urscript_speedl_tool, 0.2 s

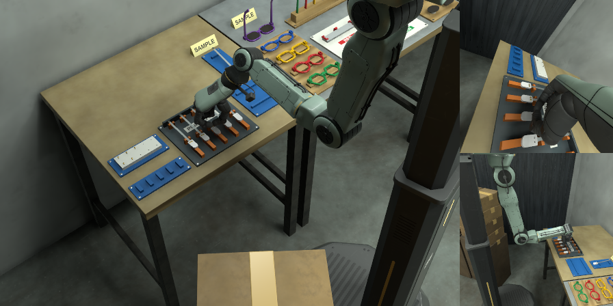R -114 1292 1249, 0 100 0, -99 0 -15, 0, tips 22 47 128, 25 63 130, 9 54 78, -14 51 69. Base. Camera 1324, -3 75 66, 100 5 0

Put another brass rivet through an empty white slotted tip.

speedl(in_tool([0.000, -0.001, 0.016, 0.00, 0.00, 0.00]), a=5)
rq_move(255)
set_thumb([0.000, 0.000, 0.000])
set_index([0.000, 0.000, 0.000])
set_middle([0.000, 0.000, 0.000])
set_ring([0.000, 0.000, 0.000])
set_base([0.000, 0.000, 0.00])
